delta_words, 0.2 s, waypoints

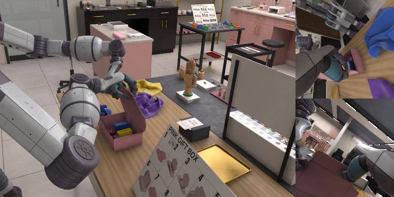R -70 547 1170, 61 73 30, 66 -68 33, 15, tips 22 39 153, 30 74 155, 6 73 154. L -131 630 1330, 50 81 -30, 65 -12 75, 12, tips 21 -43 154, 30 -77 154, 6 -73 155. Base. Camera 794, 1 44 90, 100 -3 0

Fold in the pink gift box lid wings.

R right 0 close 8t499504500i500495500m500495500 L right 0 close 7t500496500i500504501m500503500 B500500500
